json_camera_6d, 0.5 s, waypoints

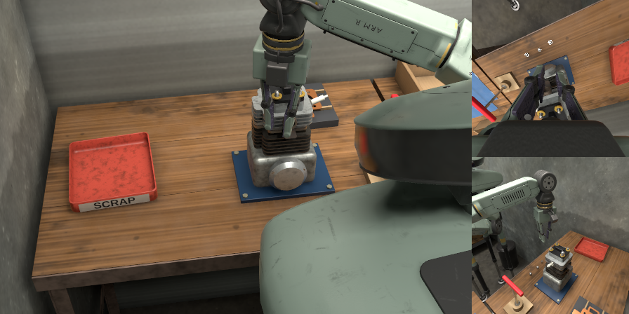R 73 -62 1007, 1 75 66, -97 -15 19, 21. Base. Camera 846, -2 -75 -66
{"arm": {"position": [0.073, -0.062, 1.007], "rotation": [-0.243, 0.642, -0.727, -0.970, -0.152, 0.189], "gripper": 0.021}, "base": [0.000, 0.000, 0.000]}

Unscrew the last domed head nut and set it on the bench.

{"arm": {"position": [0.084, -0.136, 1.007], "rotation": [-0.911, 0.282, -0.301, -0.412, -0.598, 0.687], "gripper": 0.021}, "base": [0.000, 0.000, 0.000]}
